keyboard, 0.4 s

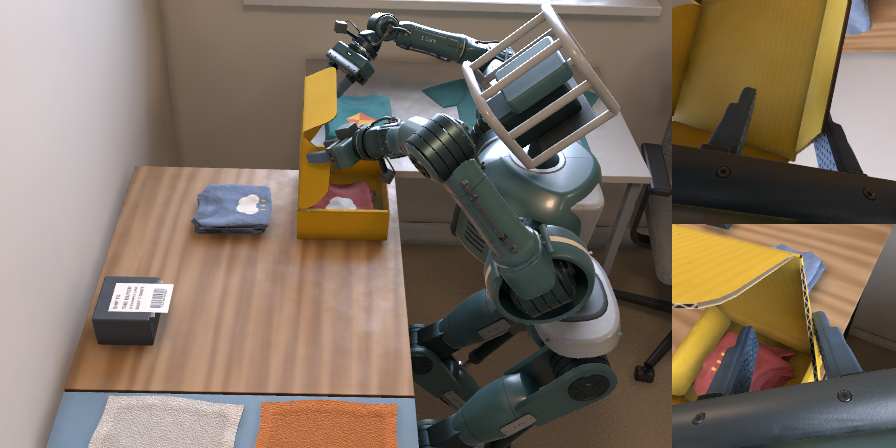R -2 980 1576, -66 58 -48, -59 0 81, 48. L -1 980 1351, -68 53 51, -61 0 -79, 48. Base. Camera 1220, 2 66 75, 100 -3 0

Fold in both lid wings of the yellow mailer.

R> d10 r1 s8 q12 z19 L> d11 r1 w8 e12 z19
